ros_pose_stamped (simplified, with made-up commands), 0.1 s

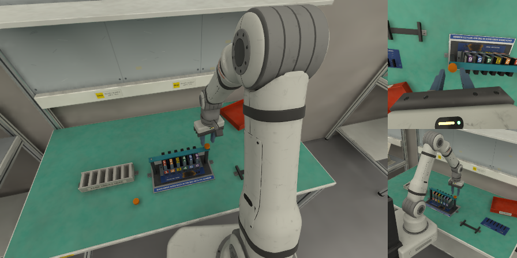R 491 62 174, 0 0 -100, -34 94 0, 36. Base. Camera 3 146 775, 68 -4 -73, -5 -100 0
pose: {position: {x: 0.4908, y: 0.0618, z: 0.1743}, orientation: {x: 0.171, y: -0.985, z: -0.001, w: 0.000}}
gripper: {position: 0.0358}
base: {forward: 0.0000, left: 0.0000, turn_left: 0.000}

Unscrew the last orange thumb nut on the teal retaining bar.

pose: {position: {x: 0.4910, y: 0.0619, z: 0.1711}, orientation: {x: 0.172, y: -0.985, z: 0.000, w: 0.000}}
